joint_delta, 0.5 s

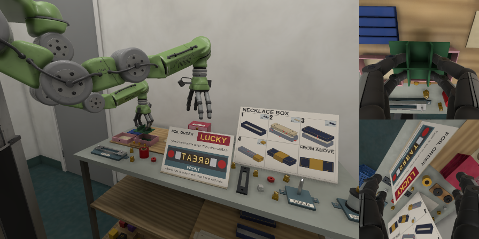R joints -23 52 40 17 125 141 58, 635 36 280, 0 0 -100, 0 100 0, 126, tips 18 -74 147, 18 74 147, -18 74 147, -18 -74 147. L joints 33 -16 72 49 48 -133 154, 434 432 98, 0 1 -100, 75 -66 -1, 39, tips 18 27 146, 18 -28 146, -18 -28 146, -18 27 146. Torso joints 740. Base. Camera 347 -632 456, 28 92 -28, 96 -29 1

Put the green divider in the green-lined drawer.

R500503501497498502499500 L458413533552508493548485t500493498i500512497m500511497r500488497 T497 B500500500
